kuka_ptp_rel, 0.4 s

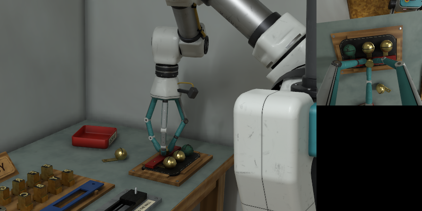R joints 135 -10 134 110 54 50 48, 538 -401 43, 0 0 -100, 47 88 0, 18, tips 0 -15 199, 14 9 200, -14 7 199. Torso joints 291. Base. Camera -209 690 534, 56 -79 -27, -81 -58 3

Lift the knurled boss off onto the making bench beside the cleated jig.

PTP_REL {A1 2.99, A2 4.49, A3 4.15, A4 -1.31, A5 -8.06, A6 -3.62, A7 -44.51}
GRIP(3.7)
